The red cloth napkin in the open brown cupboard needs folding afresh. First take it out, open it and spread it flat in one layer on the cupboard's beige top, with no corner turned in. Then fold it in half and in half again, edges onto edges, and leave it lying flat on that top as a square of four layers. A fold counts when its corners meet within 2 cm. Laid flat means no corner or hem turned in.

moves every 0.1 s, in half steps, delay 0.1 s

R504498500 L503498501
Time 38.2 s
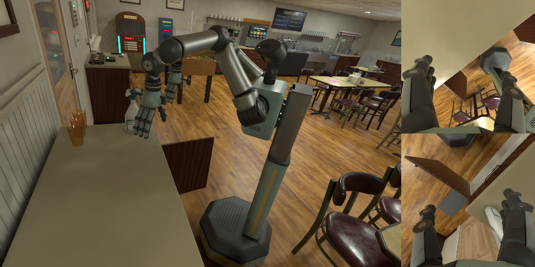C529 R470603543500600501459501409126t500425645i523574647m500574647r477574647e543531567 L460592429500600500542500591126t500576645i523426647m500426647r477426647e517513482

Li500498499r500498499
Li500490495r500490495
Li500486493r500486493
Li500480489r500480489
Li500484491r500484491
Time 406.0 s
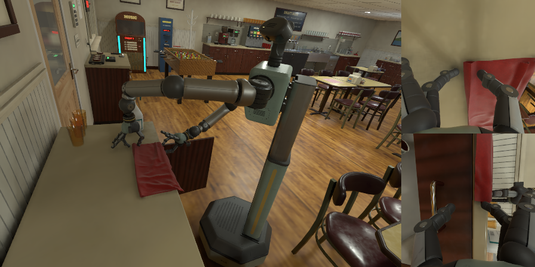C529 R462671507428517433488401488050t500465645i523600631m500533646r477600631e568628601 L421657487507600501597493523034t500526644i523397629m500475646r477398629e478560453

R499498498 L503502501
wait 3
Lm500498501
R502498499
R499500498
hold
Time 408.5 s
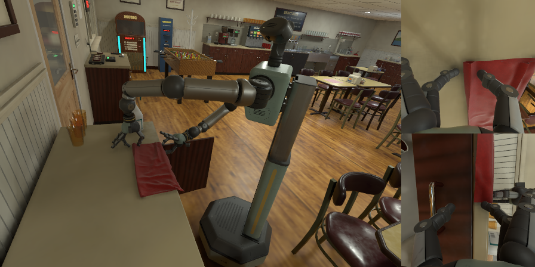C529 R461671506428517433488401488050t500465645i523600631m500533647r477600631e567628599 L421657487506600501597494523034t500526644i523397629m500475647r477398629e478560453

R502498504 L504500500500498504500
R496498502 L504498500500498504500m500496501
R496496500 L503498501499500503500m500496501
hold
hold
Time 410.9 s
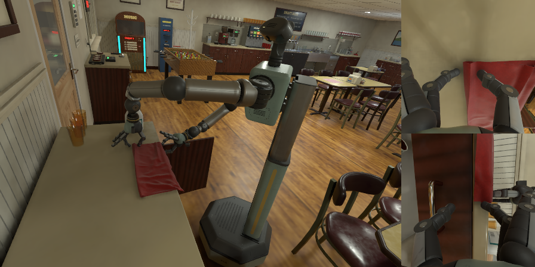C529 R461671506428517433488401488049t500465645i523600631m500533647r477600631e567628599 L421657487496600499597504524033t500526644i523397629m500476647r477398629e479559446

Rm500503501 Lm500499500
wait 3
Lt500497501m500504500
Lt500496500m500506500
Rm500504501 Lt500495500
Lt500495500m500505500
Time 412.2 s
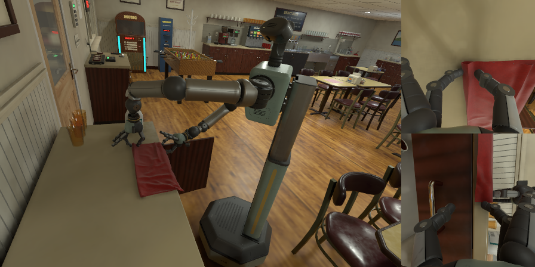C529 R461671506428517433488401488050t500465645i523600631m500533647r477600631e567628599 L421657487495600499597505524018t500520645i523398629m500485646r477398629e479559445

Lt500492498i500506505m500509497r500507506
Lt500497500i500506505m500501501r500506505
Lt500499501i500506505m500499502r500506504
Li500506504m500498502r500504503
Li500501501r500501500
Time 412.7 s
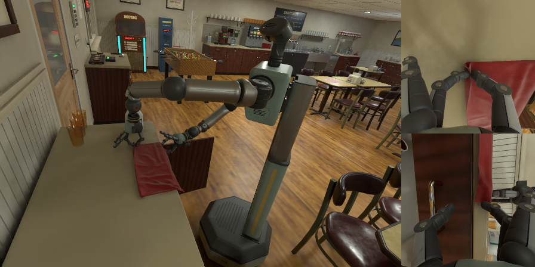C529 R461671506428517433488401488050t500465645i523600631m500533647r477600631e567628599 L421658487495600499597505524000t500513643i523406637m500496643r477407638e479559445

Lr500501500
Lt500493498m500509496r500497498
Lt500484492i500498499m500522487
Rm500504500 Lt500476487i500500499m500533477r500495497
Li500502501r500500499
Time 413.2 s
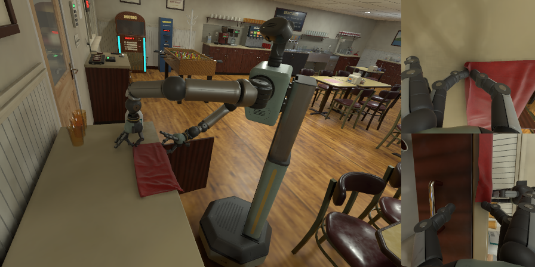C529 R461671506428517433488401488050t500465645i523600631m500533647r477600631e567628599 L421657487495600499597506524000t500512643i523407637m500495644r477409639e479559445

Lt500476487i500503502r500503502
Rm500504501 Lm500533476r500504502
Lr500507504
Li500498499r500506503
Lr500506503
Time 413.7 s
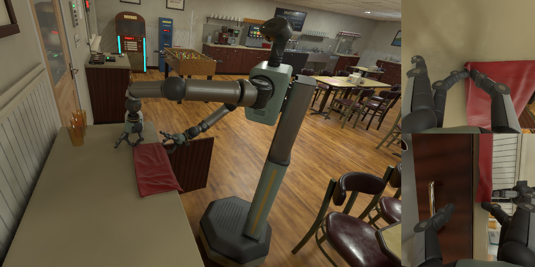C529 R460671506428517433488401488050t500465645i523600631m500533646r477600631e567628599 L421657487495600499597506524000t500511643i523413641m500495644r477412640e479559445

L500498500r500506503
L496496500r500506503
L493496499
L493496499
L493496499
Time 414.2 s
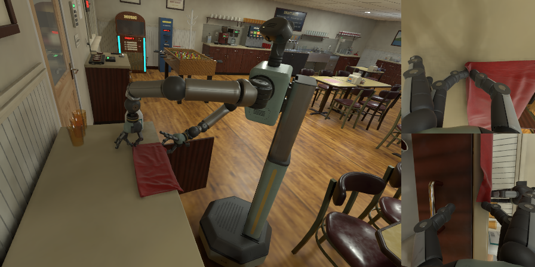C529 R460671506428517433488401488050t500465645i523600631m500533646r477600631e567628599 L420657487495600499597505524000t500511643i523411640m500495644r477421645e479559446

Rm500503502
Lr500501500
hold
hold
R497498497m500504501
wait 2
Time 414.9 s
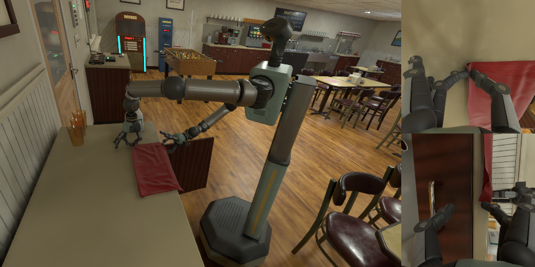C529 R461671506428517433488401489050t500465645i523600631m500533647r477600631e567628599 L419657487495600499597506524000t500511643i523411640m500495644r477423645e479559447

hold
hold
L502500499
Rm500504500
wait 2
R511494506503502497500t500503500i500502498m500497500r500502498
R520490511504504494500t500505500m500496501
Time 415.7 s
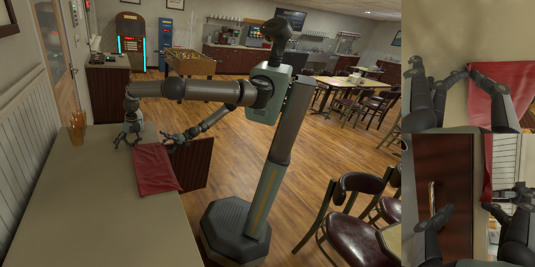C529 R461671506428517433488401488051t500465645i523600631m500534646r477600631e567628599 L418657487495600499597505524000t500511643i523411640m500495644r477423645e479559447

R525490513507504490500m500495500
R525488511507506490500t500501500i500503497m500499500
R524486509507508492500t500507499i500502498m500490498r500502498
R522488505507506492500t500501500i500503497m500498500r500503497 L502498499
R513492505t500504499m500494499 L502498499
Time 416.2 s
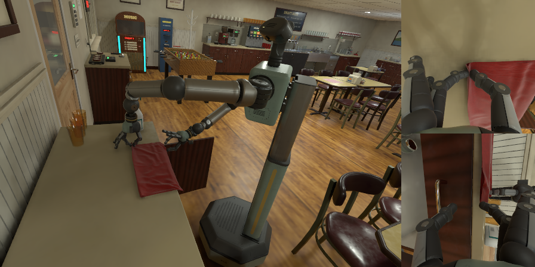C529 R466669509426526439480404483039t500471645i523599633m500527646r477599632e571627606 L418657487495600499597506524000t500511643i523411640m500495644r477423645e479559447

Rt500499500m500502501r500503498
R503498501500500500500
Rr500504496
Rr500502498
hold
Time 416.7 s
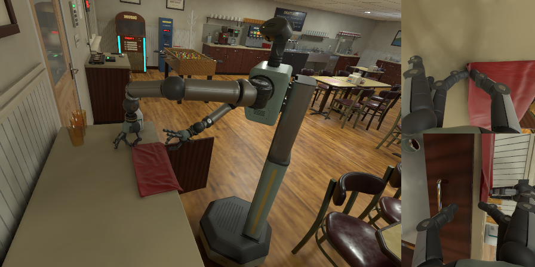C529 R467668509426528439478404482038t500471645i523598633m500527647r477601630e571627607 L418657487495600499597505524000t500511643i523411640m500495644r477423645e479559447

R502498499500502500500t500501501m500498500
R503492497504506494500t500504501m500495500
R500484491508510488500t500504500 L502498499
R499476487510516483500t500505500m500495500 L500498500
R499472483512520477500t500502499m500498499 L500498500
